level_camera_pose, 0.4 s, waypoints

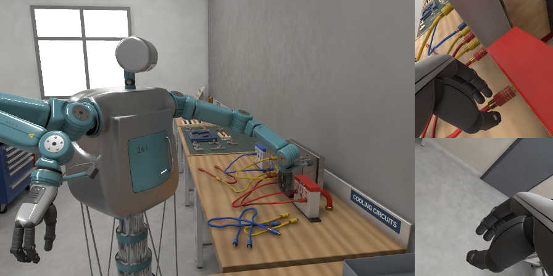R -354 384 607, 0 100 0, -23 0 -97, 27, tips 15 26 124, 21 68 125, 4 68 125. L 339 544 1306, 13 99 -1, 14 -3 -99, 24, tips 15 -27 124, 21 -67 125, 4 -67 125. Base. Camera 622, 0 23 97, 100 1 0
R411596402500600500477500403027t500500500i500500500m500500500 L585636576513599499514497401024t500500500i500500500m500500500 B500500500

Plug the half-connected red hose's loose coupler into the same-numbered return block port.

L585636576513599499514497401015t500495500i500504500m500505500
